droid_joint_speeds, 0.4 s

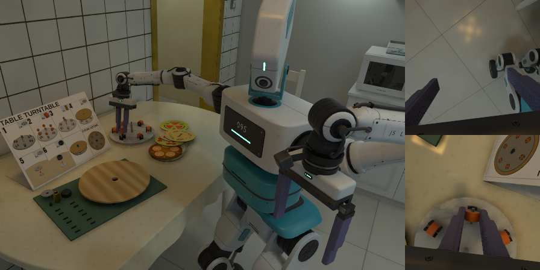R joints 77 89 -88 46 -71 81 -84, 318 -736 73, 15 13 -98, 63 -78 0, 27. L joints 24 126 2 118 134 -97 24, 270 385 342, 0 0 -100, 0 -100 0, 128. Torso joints 308. Base. Camera 711 696 820, -46 -76 -47, -87 50 5

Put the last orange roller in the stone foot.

[-0.16, -0.05, -0.10, -0.05, 0.19, -0.17, -0.07, 0.86, 0.00, 0.00, 0.00, 0.00, 0.00, 0.00, 0.00, 0.00, 0.000, 0.000, 0.000, 0.000]
